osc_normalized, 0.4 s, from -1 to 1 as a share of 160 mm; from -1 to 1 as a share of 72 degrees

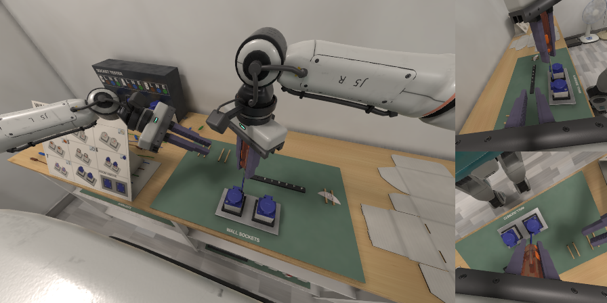R 385 53 220, 0 0 -100, 61 80 0, 25. L 431 187 215, 26 -79 -55, -96 -19 -19, 20. Base. Camera 146 25 546, 64 21 -74, 31 -95 0

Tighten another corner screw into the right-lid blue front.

[0.000, -0.004, 0.000, -0.003, 0.000, 0.716, 1.00, 0.000, 0.000, 0.000, 0.000, 0.000, 0.000, 0.69, 0.000, 0.000, 0.000]
